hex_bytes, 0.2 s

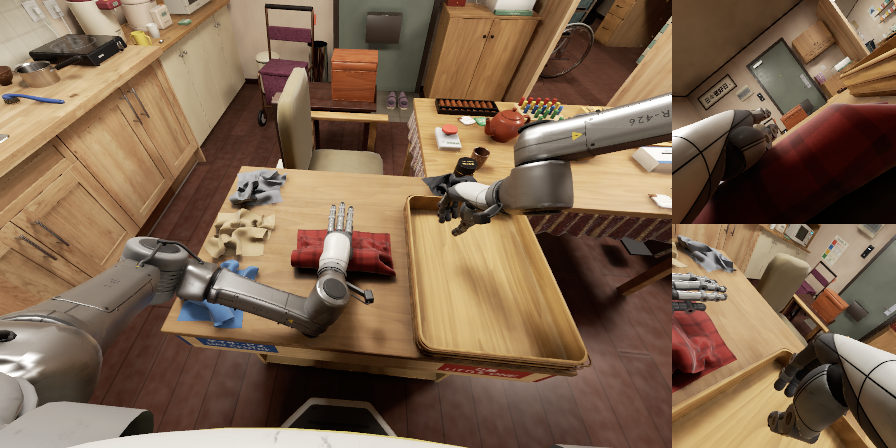R 273 504 411, 0 100 0, -31 0 95, 26, tips 15 29 134, 25 71 136, 7 72 135, -11 72 132. L 21 633 433, 6 82 56, -8 57 -82, 39, tips 31 -106 100, 29 -155 105, 5 -166 110, -19 -156 105. Base. Camera 642, 0 77 63, 100 0 0

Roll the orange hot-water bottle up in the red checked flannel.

800800800800800800BF78008008008008008008008008008008008008008447CB8008008009CD7F180B815800800800800800800800800800800800800
